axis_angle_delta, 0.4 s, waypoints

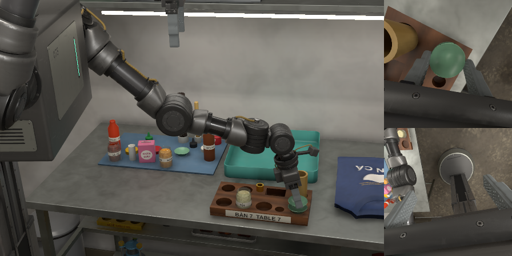R 385 33 656, 0 0 -100, 0 -100 0, 110. L 689 279 71, 26 2 -97, 5 -100 0, 55. Base. Camera 531 -1203 1004, -9 90 -42, 100 8 -5

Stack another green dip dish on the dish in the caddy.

right position: 0.0 0.0 0.0
left position: 0.0 0.0 -1.3; rotation: -1.00 0.05 0.00 0.5; gripper: 5.2
base: 0.0 0.0 0.0
